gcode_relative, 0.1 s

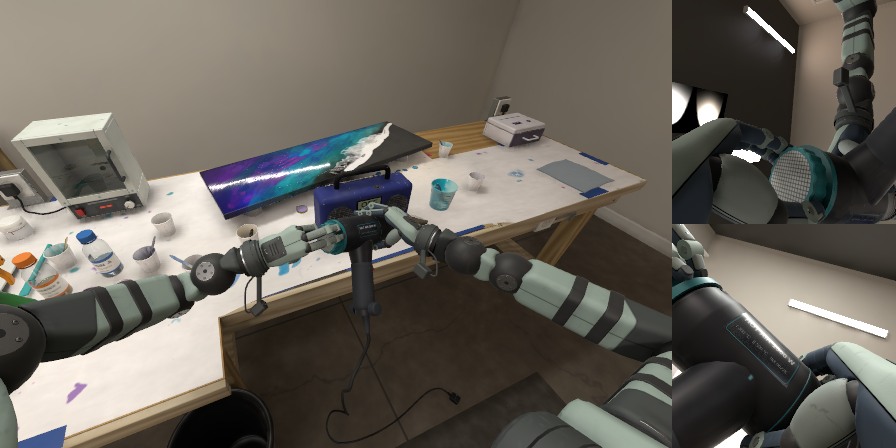R 514 -283 1060, 55 59 -59, 74 -1 68, 59, tips 13 5 104, 18 83 106, 3 72 105, -12 68 104. L 482 -176 1105, 28 -91 -31, 53 41 -74, 49, tips 15 -11 104, 20 -74 108, 4 -72 105, -9 -36 47. Base. Head -24 40. Camera 133 -38 1466, 69 -31 -65, -41 -91 0

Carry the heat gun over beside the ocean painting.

T1 G91 G1 X0.0 Y0.0 Z0.0 A0.0 B0.0 C0.0 S44.1
T2 G91 G1 X0.4 Y-0.3 Z0.2 A0.8 B-2.7 C-0.9 S34.1
T2 M100 (thumb) -1.4 -0.4 0.0
T2 M100 (middle) -0.1 0.5 0.9
